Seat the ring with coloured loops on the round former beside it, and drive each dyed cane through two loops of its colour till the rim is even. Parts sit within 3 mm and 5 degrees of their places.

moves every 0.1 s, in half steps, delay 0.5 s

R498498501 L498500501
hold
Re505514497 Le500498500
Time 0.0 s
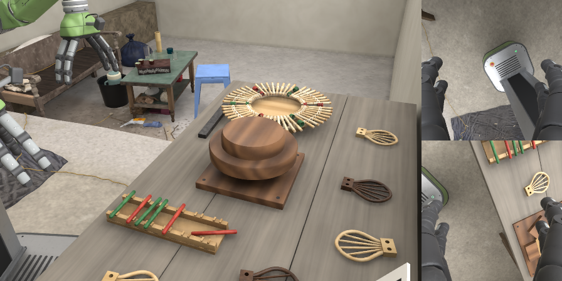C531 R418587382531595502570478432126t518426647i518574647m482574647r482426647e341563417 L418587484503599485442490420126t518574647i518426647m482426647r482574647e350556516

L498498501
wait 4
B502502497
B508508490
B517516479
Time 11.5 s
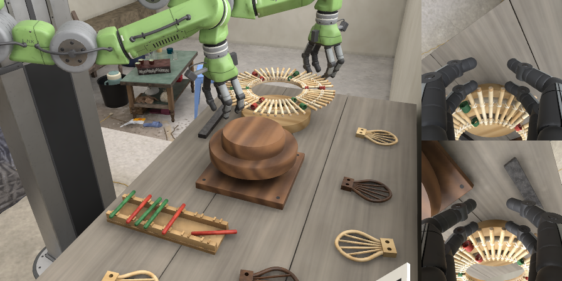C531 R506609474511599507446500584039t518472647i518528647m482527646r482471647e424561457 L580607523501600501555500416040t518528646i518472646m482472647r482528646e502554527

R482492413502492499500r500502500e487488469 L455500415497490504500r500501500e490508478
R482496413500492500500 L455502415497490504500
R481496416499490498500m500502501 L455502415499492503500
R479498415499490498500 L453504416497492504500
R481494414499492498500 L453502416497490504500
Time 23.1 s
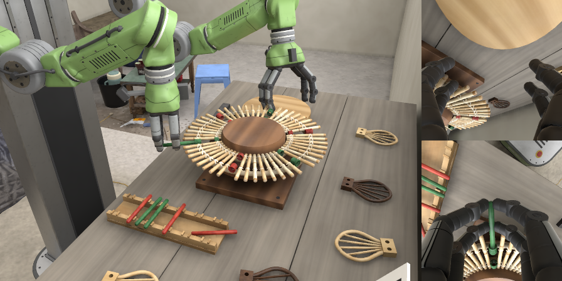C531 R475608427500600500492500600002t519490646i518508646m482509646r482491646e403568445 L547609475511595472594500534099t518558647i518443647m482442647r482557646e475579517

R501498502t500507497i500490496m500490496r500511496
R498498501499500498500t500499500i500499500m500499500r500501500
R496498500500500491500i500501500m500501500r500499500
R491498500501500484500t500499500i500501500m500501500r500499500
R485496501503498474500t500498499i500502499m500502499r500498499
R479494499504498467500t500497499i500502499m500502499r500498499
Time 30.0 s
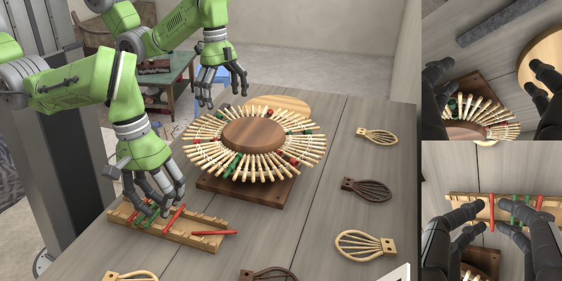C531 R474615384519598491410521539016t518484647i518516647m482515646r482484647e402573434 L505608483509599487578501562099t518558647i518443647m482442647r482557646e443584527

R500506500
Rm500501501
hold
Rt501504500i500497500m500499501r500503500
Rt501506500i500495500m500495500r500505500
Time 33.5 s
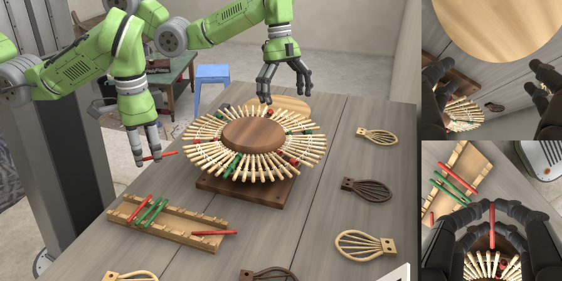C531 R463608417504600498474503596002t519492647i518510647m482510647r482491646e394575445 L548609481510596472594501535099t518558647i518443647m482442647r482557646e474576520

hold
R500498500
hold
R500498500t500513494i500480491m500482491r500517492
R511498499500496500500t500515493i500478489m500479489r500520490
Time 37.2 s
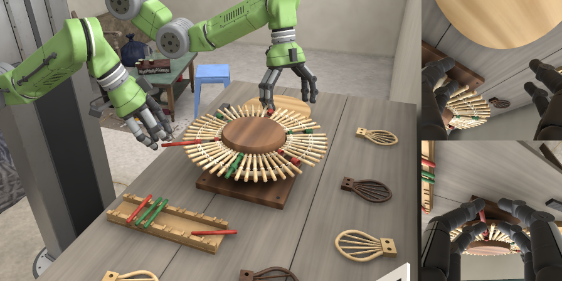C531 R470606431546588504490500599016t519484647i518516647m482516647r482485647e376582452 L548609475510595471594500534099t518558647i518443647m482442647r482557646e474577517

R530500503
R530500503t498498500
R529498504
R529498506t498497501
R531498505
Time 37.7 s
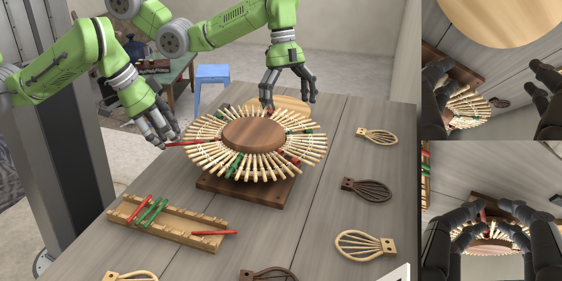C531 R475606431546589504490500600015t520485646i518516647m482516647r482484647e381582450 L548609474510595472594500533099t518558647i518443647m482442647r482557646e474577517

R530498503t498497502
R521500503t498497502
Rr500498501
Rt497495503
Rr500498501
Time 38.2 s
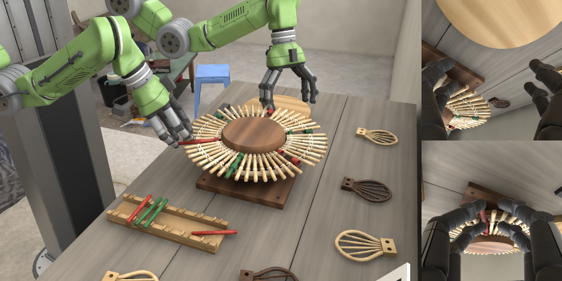C531 R482606431546589504490500600015t519485645i518516647m482516647r482485646e387582448 L548609474510595472594500533099t518558647i518443647m482442647r482557646e474577517

Rt496495502r500497501
R515500504t496494502
R502500504r500497501
R487500502t497497502i500498500m500499500r500499501 L502502504
R471498492500496500500t500504499i500493497m500494498r500506498 L493502512501496502500
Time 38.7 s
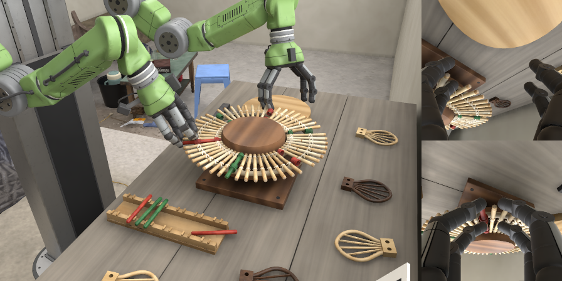C531 R484606431545589504491500600014t520486646i518516647m482516647r482485646e389582448 L547609474510595472594500533099t518558647i518443647m482442647r482557646e474577517

R457498481498494505500t501510496i500487495m500488495r500513495 L476502520501490502500
R456498473494488516500t501502499i500501500m500499500r500501500 L455498522503484501500
R464496466492482526500i500504502m500504502 L436494520505482502500
R477498462493478528500 L427496515508482503500
R488500461493476528500 L423498511510482506500
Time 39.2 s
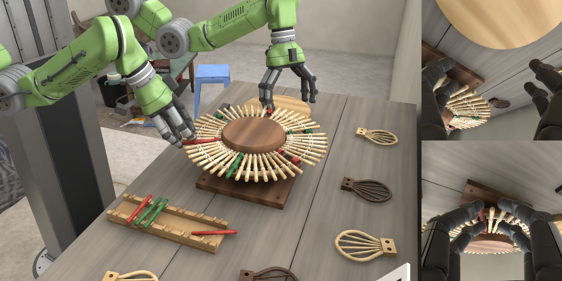C531 R482606431546589504490500600017t517482648i518515647m482516647r482483647e387582448 L548609475510595472594500534099t518558647i518443647m482442647r482557646e474577518

R492502461492476526500i500501500 L423500502510482506500
R492502461492476526500 L421500494510484506500
R493502459493474523500 L420498486508486507500
R495502458493470519500 L423496479507486505500
R497502457494468516500e519484489 L436498478504488505500e468490507
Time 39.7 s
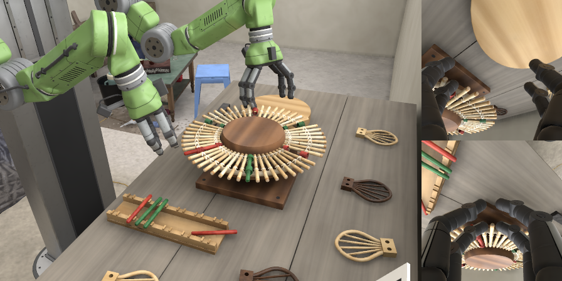C531 R472606422525597505473502596012t518486646i518513647m482514647r482486647e392576445 L531609481512597479587500550099t518558647i518443647m482442647r482557646e460581521

R496504455494466512500e517496489 L451500477502492504500e477488507
R500506453495466509500 L466500481501494502500
R503508452495464507500 L480500490
R503508452495464503500 L497500508
R502508450497464499500 L506498526498504501500
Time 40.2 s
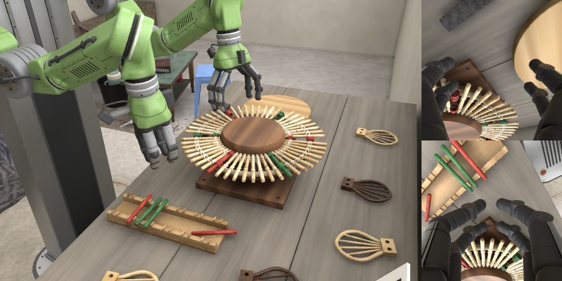C531 R471607410504600503449499586012t518485646i518514646m482514647r482486647e402568440 L511609477510599487579500562099t518558647i518443647m482443647r482557646e448581524

R504510454501468502500 L497494539
R503512456504472509500 L484490545500502500500
R505510464509478518500 L485492529
R506508475513484527500 L494498510
R507508479512488530500
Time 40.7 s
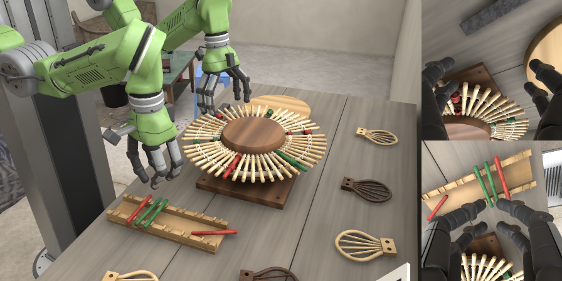C531 R471609398499600501425499566012t518485646i518514646m482514647r482486647e407565435 L507609476510599488577500564099t518558647i518443647m482442647r482557646e445581525

R507510481512490530500
R505510487513492527500e560446464 Le502502499
R503510492510492522500e552460470
R501510497505494515500e537484480
R498510501503496510500e522502490 Le500492500
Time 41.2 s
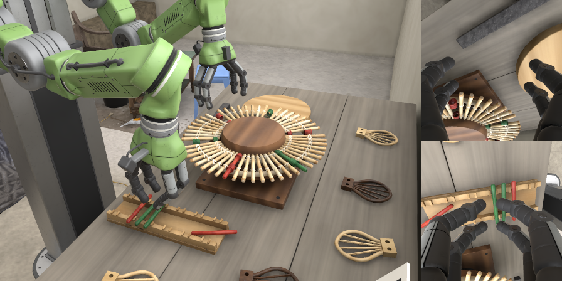C531 R472613387479597509414477546012t518485646i518514646m482514647r482486647e421555424 L505607483510599487578501562099t518558647i518443647m482442647r482557646e441580528

R498504501502496504500e511504495
Re505502497
hold
hold
hold
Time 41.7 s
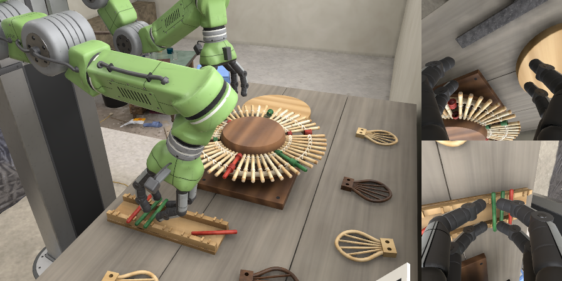C531 R473616385460590515418457538012t518485646i518514646m482514647r482486647e434547417 L505608483509599487578501562099t518558647i518443647m482442647r482557646e441580529

hold
R497498504
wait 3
R489518505504502505500
R482536509509502509500
R480540510508502507500
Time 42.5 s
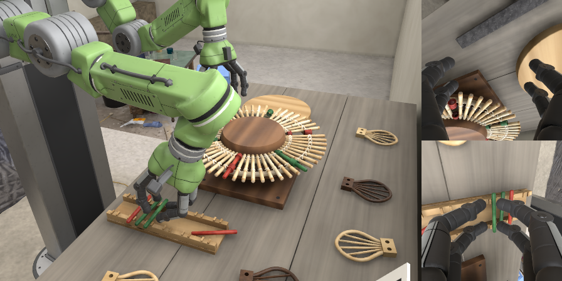C531 R473616385460590515418457537012t518485646i518514646m482514647r482486647e434548417 L505607483509599487578501562099t518558647i518443647m482442647r482557646e441579529

R482534509
R486524507
R489514505t500502500i500498500m500497500r500503500
R493506503t500504500i500496500m500495500r500505500
R495500503i500496500m500495500r500505500
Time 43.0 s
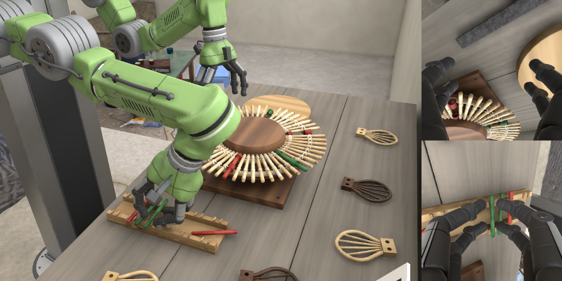C531 R471621387456588519420452536012t518485646i518514646m482514647r482486647e435549416 L505607483509599487578501562099t518558647i518443647m482442647r482557646e441579529

Rt500504500i500495500m500494500r500505500
Rt500504500i500495500m500499499r500500499 L501500502
R498492501498500496500t500502499i500496498m500494497r500505498 L506498504500502500500
R499486503496500491500t500506497i500490495m500488494r500511495 L512498507
R499484503493500486500t500510495i500485492m500484493r500517493 L521498512499504498500
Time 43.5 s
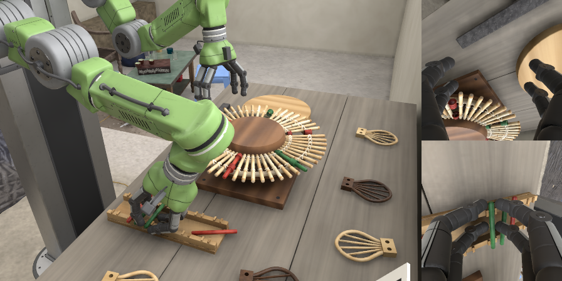C531 R468626388456587520420452536006t518489646i518511647m482511647r482489647e433553416 L505607483510599487578501562099t518558647i518443647m482442647r482557646e441579529

R498484505490500480500 L528498516498506496500
R498482505487500473500 L535498517496506497500
R496482506487500469500 L538498515496508497500
R495484507486502467500 L540498514498508496500
R494484510484506468500 L541500511498506496500
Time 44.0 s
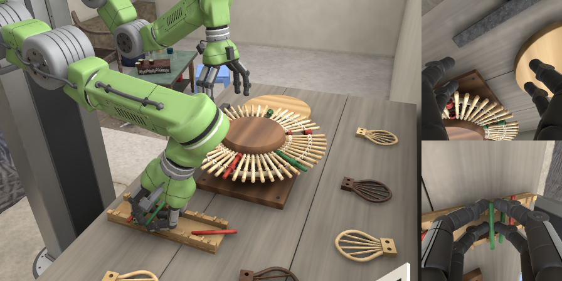C531 R468624388460590518418456537003t518490646i518509646m482509646r482490646e431554418 L507608484509599487579501561099t518558647i518443647m482442647r482557646e442579528

R493478517487512473500 L542500509496506497500
R492474526490518478500 L543500506496508497500
R492472533495526489500 L542500504496508497500
R491474540500534500500 L541500502496508495500
R491476542501536506500 L541498498496508495500
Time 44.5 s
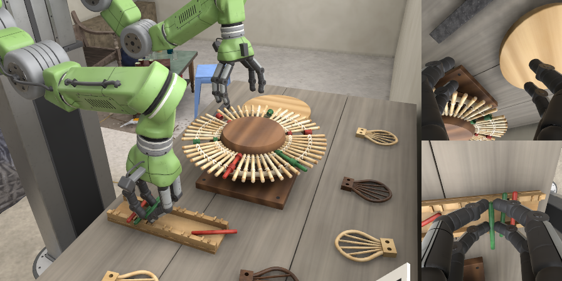C531 R468620389490599504410489543003t518490646i518509646m482509646r482491646e411565429 L519608488510598484583500555099t518558647i518443647m482442647r482557646e449579526

R489482541502536508500 L543498497496508497500
R490486538504536509500 L542498495496510497500
R490488538504536509500 L541500493496510495500
R489488541502536508500 L539500490494510496500
R487490542499536507500 L538500486495510498500
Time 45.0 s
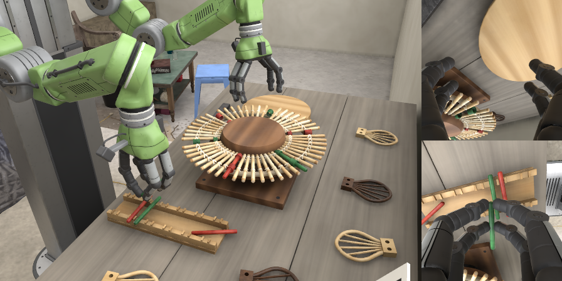C531 R467613398498600500424498565003t518490646i518509646m482509646r482491646e403568437 L531608488511597479588500548099t518558647i518443647m482442647r482557646e458578524

R490490543500536504500 L537500484496510497500
R490490543498536501500 L535500481496508497500
R489492545496536497500 L527500474496508497500
R490494547495534494500 L515500466498506496500
R492496544496530491500 L500502469499504498500
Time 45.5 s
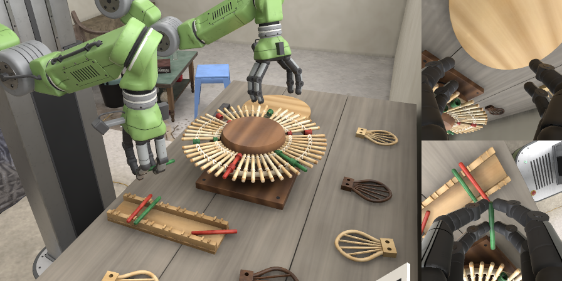C531 R464609409492600503451493587003t518490646i518509646m482509646r482491646e402566440 L543608485510596474592501540099t518558647i518443647m482442647r482557646e468576522

R494496538496526491500 L490502474
R497498530497518495500 L490500480
R500500522498512496500 L491498486
R499500512 L495498494
hold
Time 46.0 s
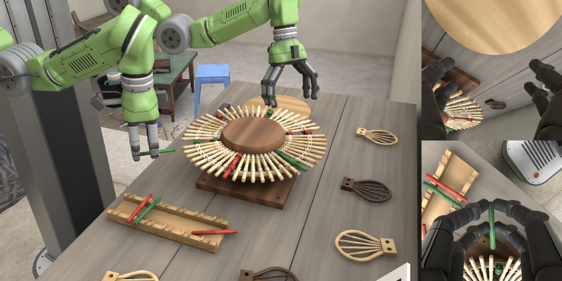C531 R462608421497600501481498598003t518490646i518509646m482509646r482491646e395570445 L549609478510595472594500533099t518558647i518443647m482442647r482557646e474574519

R498498501502500499500
hold
hold
hold
hold
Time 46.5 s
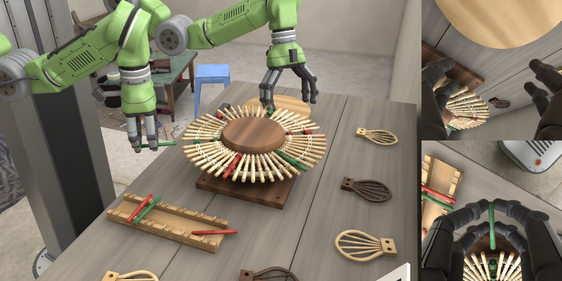C531 R462608426500600499492501600003t518490646i518509646m482509646r482491646e393573446 L548609474510595471594500533099t518558647i518443647m482442647r482557646e473575518

L497498499
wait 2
Rt500510495i500487494
hold
R506500499t500513493i500483492m500481491r500520490
R520500499t500513493i500482491m500480490r500521489
R531500500i500481491e528492493
R535500503497500499500e529486495 L500498500e500498500
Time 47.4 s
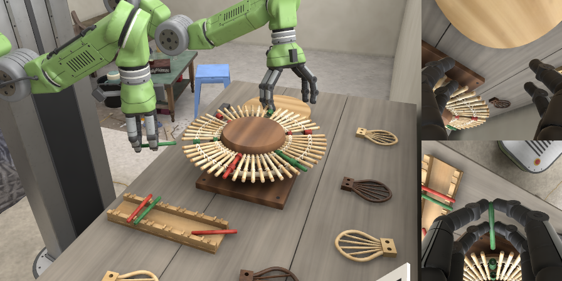C531 R462607427500600500492500600003t518490646i518509646m482509646r482491646e393573446 L548609474510595471594500533099t518558647i518443647m482442647r482557646e473575518

R533500504e527490496 Le504504498
R527498505e524494495
R521496503e522494496
R520498504e521494497
R517500503e518494496
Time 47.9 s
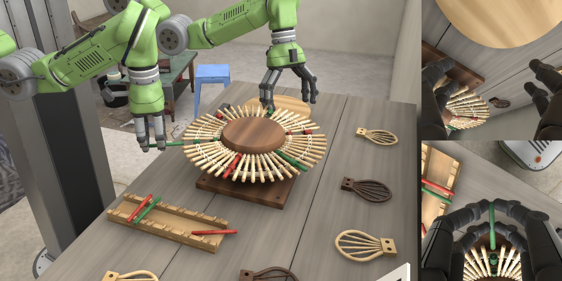C531 R467608426500600500492500600002t518491645i518509646m482509646r482491646e397572445 L548609474510595471594500533099t518558647i518443647m482442647r482557646e473574518

R517498503e514492498 Le502500499
R514498502
hold
hold
hold
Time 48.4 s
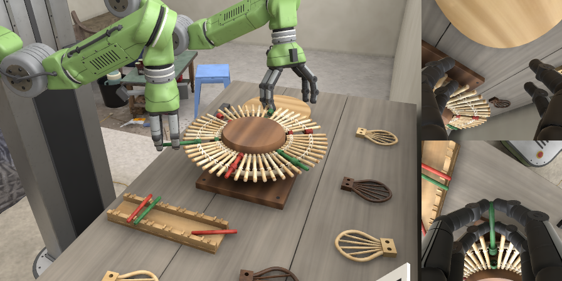C531 R474608427500600499492501600002t518491645i518509646m482509646r482491646e403570445 L548609474510595471594500533099t518558647i518443647m482442647r482557646e474575518

R501498502t500510495i500485493m500484493r500515493
R498498501t500503499i500495498m500494498r500505498
R496496500501500493500t500499500i500501500m500501500r500499500
R491496500503500483500t500499500i500501500m500501500r500499500
R485496501503500474500t500498500i500502500m500502500r500499500
R479494499504498467500t500498500i500502500m500502500r500498500
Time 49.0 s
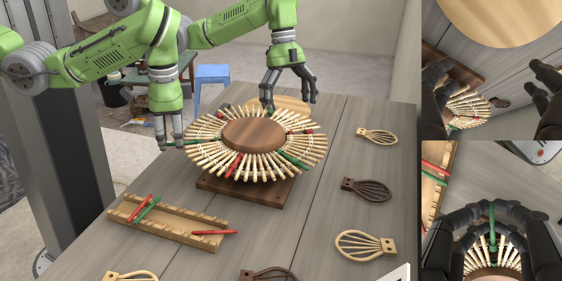C531 R476608427500600499492501600002t518491645i518509646m482509646r482491646e404569444 L548609474510595471594500533099t518558647i518443647m482442647r482557646e474575518

R475496499502498463500t500497500i500503500m500503500r500497500e426534516
R474498501502498463500t500498500i500503500m500504500r500496500
R473496513504498462500t500498500i500503500
R476496520503498465500r500498500
R491498518501500479500t500499501
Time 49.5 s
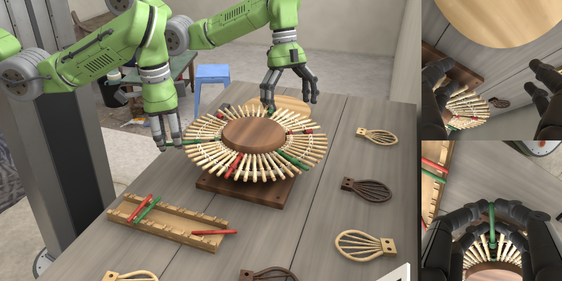C531 R475607427511599500492500600007t518488646i518511646m482511647r482489646e398573445 L548609474510595471594500533099t518558647i518443647m482442647r482557646e474575518

R504498509501500493500t500499501r500499500
R512500503
R516500501
R519498502
R523496502
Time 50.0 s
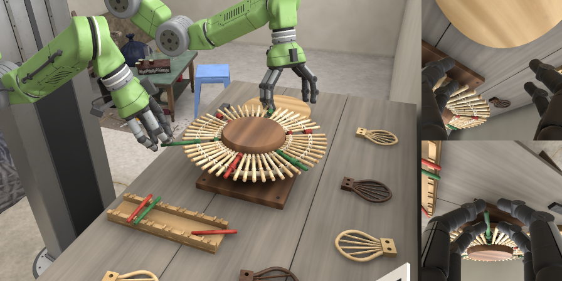C531 R469606430546589504490501599014t518485646i518515646m482516647r482485646e374582452 L548609474510595471594500533099t518558647i518443647m482442647r482557646e474575518

R528496502
R532498502t499498500
R533498504
R531498505t498497501
R531498505
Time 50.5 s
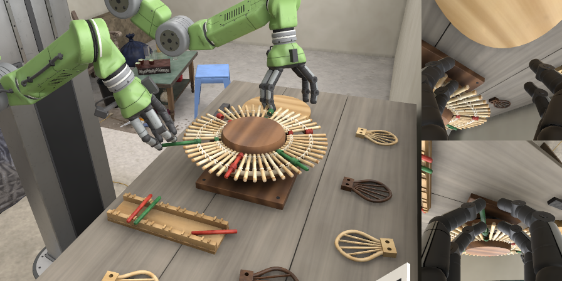C531 R473606431546588504490501600014t519486646i518515646m482516647r482484646e378582451 L548609474510595471594500533099t518558647i518443647m482442647r482557646e474575517

R530498503t498496502
R530498503t498496502
R531498505
R524498504t497496502
Rr500498501
